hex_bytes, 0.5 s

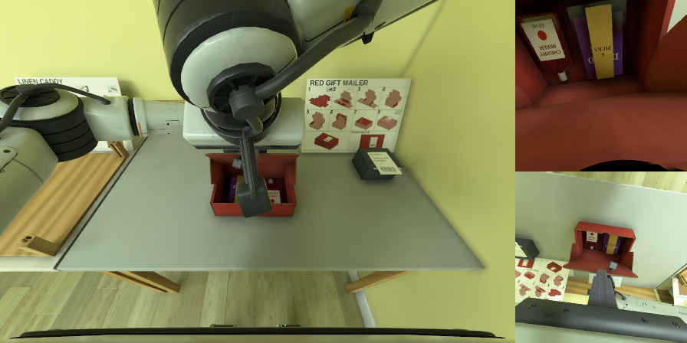R -13 231 257, 1 82 57, -100 1 1, 0. L -37 448 461, 0 91 42, -100 0 0, 70. Base. Head 0 48. Camera 527, 0 74 67, 100 0 0

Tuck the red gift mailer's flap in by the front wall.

76A7FD8FC800800800FFF83B7F17E4800800800737800800800800800
